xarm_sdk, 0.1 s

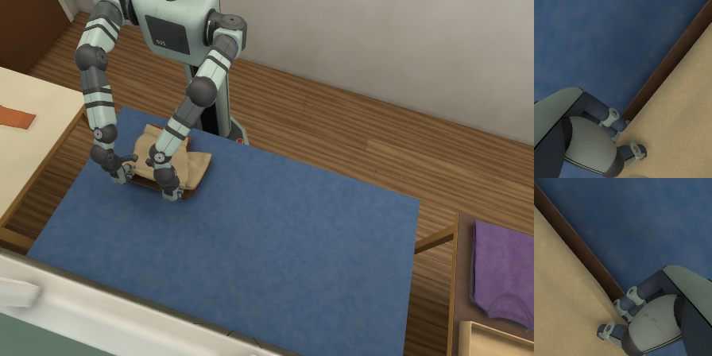R 545 -27 63, -64 0 -77, 77 5 -64, 3, tips 14 22 104, 17 37 104, 4 38 105, -11 39 103. L 544 156 63, -64 1 -77, -77 6 64, 3, tips 13 -24 104, 18 -39 104, 4 -40 105, -11 -39 103. Base. Camera 913 546 1175, -42 -6 -91, -30 95 7
right.set_servo_cartesian([544.6, -26.5, 62.8, -140.4, -2.0, 92.2])
right.set_gripper_position(35)
right.move_thumb(13.6, 21.7, 103.9)
right.move_index(17.5, 37.4, 103.8)
right.move_middle(3.8, 37.8, 105.0)
right.move_ring(-11.1, 39.5, 102.7)
left.set_servo_cartesian([543.6, 155.7, 62.7, 140.3, -2.1, -93.1])
left.set_gripper_position(27)
left.move_thumb(12.6, -24.2, 103.7)
left.move_index(17.8, -39.1, 104.4)
left.move_middle(3.6, -39.6, 105.2)
left.move_ring(-11.0, -39.2, 103.0)
base.move(0.0, 0.0, 0.0)

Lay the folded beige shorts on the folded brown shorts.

right.set_servo_cartesian([547.1, -26.4, 59.8, -140.2, -1.9, 92.2])
right.set_gripper_position(0)
right.move_thumb(18.1, 60.9, 83.5)
right.move_index(14.3, 16.3, 90.2)
right.move_middle(4.6, 25.8, 97.8)
right.move_ring(-10.8, 39.1, 102.2)
left.set_servo_cartesian([546.8, 155.7, 59.7, 140.4, -2.1, -93.0])
left.set_gripper_position(0)
left.move_thumb(18.2, -62.8, 83.5)
left.move_index(14.3, -16.7, 90.5)
left.move_middle(4.7, -26.1, 97.0)
left.move_ring(-10.7, -39.0, 102.5)
